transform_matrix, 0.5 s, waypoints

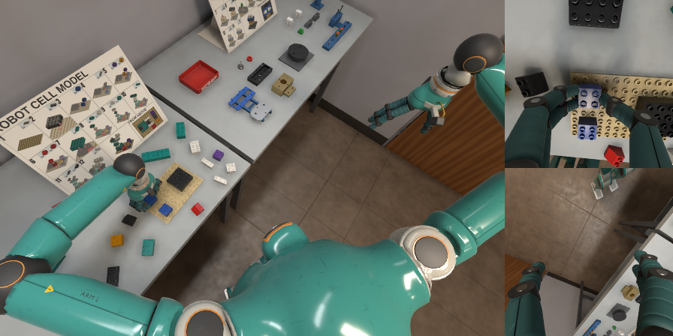R 333 -384 343, 1 0 -100, 40 92 0, 126, tips 0 -75 146, 12 74 147, -12 74 147. L 440 323 27, 0 2 -100, 63 -78 -2, 25, tips 0 22 144, 12 -20 146, -12 -20 146. Base. Camera 96 189 875, 38 -24 -89, -32 -94 12
right matrix: -0.915 0.402 0.008 0.333 0.402 0.915 0.000 -0.384 -0.007 0.003 -1.000 0.343; gripper: 0.126; thumb: 0.000 -0.075 0.146; index: 0.012 0.074 0.147; middle: -0.012 0.074 0.147
left matrix: 0.776 0.630 0.000 0.440 0.630 -0.776 0.020 0.323 0.012 -0.016 -1.000 0.027; gripper: 0.025; thumb: 0.000 0.022 0.144; index: 0.012 -0.020 0.146; middle: -0.012 -0.020 0.146
base: 0.000 0.000 0.000

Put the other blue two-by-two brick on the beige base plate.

right matrix: -0.915 0.402 0.009 0.334 0.402 0.915 0.000 -0.383 -0.008 0.003 -1.000 0.344
left matrix: 0.777 0.630 -0.008 0.440 0.630 -0.776 0.020 0.323 0.006 -0.021 -1.000 0.029; gripper: 0.027; thumb: 0.000 0.024 0.144; index: 0.012 -0.022 0.146; middle: -0.012 -0.022 0.146
